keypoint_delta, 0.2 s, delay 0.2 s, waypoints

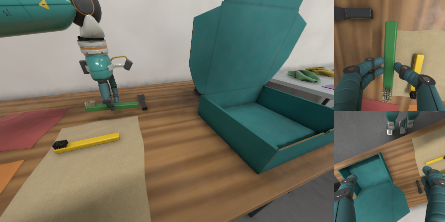R 141 -118 147, 0 100 0, -100 0 0, 126, tips 0 -75 146, 12 74 147, -12 74 147. L -179 178 319, -2 100 6, 29 6 -95, 17, tips 0 17 145, 12 -18 146, -12 -17 146. Base. Head 0 33. Camera 1058, 0 55 84, 100 0 0

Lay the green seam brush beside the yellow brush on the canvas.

R499500500501500501501501501 L560500514495499515507501489t500487495i500509497m500511496 B497517542 E500500
